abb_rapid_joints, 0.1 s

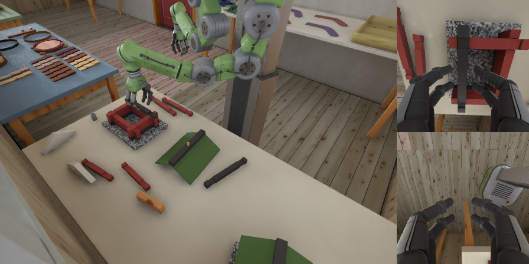R joints 93 -50 85 76 123 144 -80, 67 -495 107, 0 0 -100, -34 94 0, 33, tips 19 -25 146, 18 24 146, -18 24 147, -18 -24 147. L joints -33 7 54 49 122 145 -4, 486 -68 117, 0 1 -100, 94 35 0, 38, tips 18 27 146, 18 -27 146, -18 -27 147, -18 27 147. Torso joints 727. Base. Camera 670 801 756, -36 -62 -70, -87 50 0
T_ROB_R: MoveAbsJ [92.9,-49.9,85.3,75.5,123.3,143.8,-79.8], vmax, fine, tool0;
T_ROB_R: g_MoveTo 32.9;
T_ROB_R: Set_thumb [18.9,-24.6,146.1];
T_ROB_R: Set_index [18.4,24.3,146.5];
T_ROB_R: Set_middle [-18.4,24.3,146.7];
T_ROB_R: Set_ring [-18.4,-24.3,146.6];
T_ROB_L: MoveAbsJ [-33.3,7.4,54.4,49.0,122.2,144.5,-3.5], vmax, fine, tool0;
T_ROB_L: g_MoveTo 38.2;
T_ROB_L: Set_thumb [18.5,27.2,146.3];
T_ROB_L: Set_index [18.4,-27.0,146.2];
T_ROB_L: Set_middle [-18.4,-26.8,147.0];
T_ROB_L: Set_ring [-18.4,27.0,146.5];
Set_torso [727.0];
Set_base [0.0,0.0,0.0];

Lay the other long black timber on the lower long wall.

T_ROB_R: MoveAbsJ [93.0,-50.1,85.3,75.7,123.3,143.8,-79.9], vmax, fine, tool0;
T_ROB_R: g_MoveTo 33.0;
T_ROB_R: Set_thumb [18.9,-24.7,146.1];
T_ROB_R: Set_index [18.4,24.2,146.4];
T_ROB_R: Set_middle [-18.4,24.4,146.6];
T_ROB_R: Set_ring [-18.4,-24.1,146.5];
T_ROB_L: MoveAbsJ [-29.6,-3.4,63.9,52.9,117.4,150.5,-6.6], vmax, fine, tool0;
T_ROB_L: g_MoveTo 38.0;
T_ROB_L: Set_thumb [18.5,27.3,146.3];
T_ROB_L: Set_index [18.4,-27.2,146.1];
T_ROB_L: Set_middle [-18.4,-26.9,146.9];
T_ROB_L: Set_ring [-18.4,27.5,146.4];
Set_base [0.1,0.0,0.0];
